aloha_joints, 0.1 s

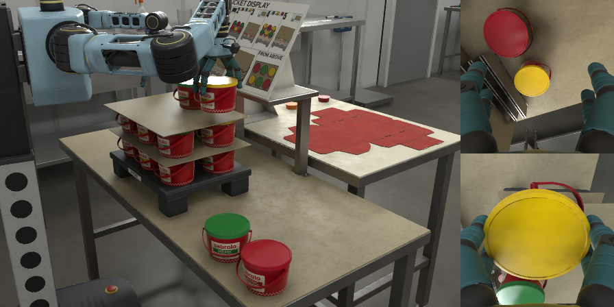R joints 89 55 -71 109 -84 107 42, 440 -226 355, -2 0 -100, -97 -22 2, 106, tips 20 -61 132, 19 62 132, -19 62 132, -19 -62 132. L joints 86 73 -86 114 89 -90 29, 428 307 254, 0 -1 -100, -98 21 0, 112, tips 19 65 131, 19 -65 132, -19 -66 131, -19 66 131. Torso joints 713. Base. Camera -65 -1444 675, 38 85 -37, 91 -41 -1
[1.499, 1.269, -1.508, 1.991, 1.559, -1.567, 0.506, 1.00, 0.019, 0.065, 0.131, 0.019, -0.065, 0.132, -0.019, -0.066, 0.131, -0.019, 0.066, 0.131, 1.550, 0.962, -1.246, 1.905, -1.471, 1.875, 0.731, 0.95, 0.020, -0.061, 0.132, 0.019, 0.062, 0.132, -0.019, 0.062, 0.132, -0.019, -0.062, 0.132, 0.713, 0.000, 0.000, 0.000]

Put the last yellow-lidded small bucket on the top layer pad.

[1.410, 1.299, -1.530, 1.836, 1.501, -1.460, 0.272, 1.00, 0.019, 0.065, 0.132, 0.019, -0.065, 0.131, -0.019, -0.065, 0.131, -0.019, 0.066, 0.131, 1.598, 0.781, -1.315, 1.796, -1.487, 1.834, 0.830, 0.82, 0.019, -0.021, 0.134, 0.021, -0.002, 0.127, -0.017, -0.002, 0.127, -0.017, 0.002, 0.127, 0.712, 0.000, 0.000, 0.000]
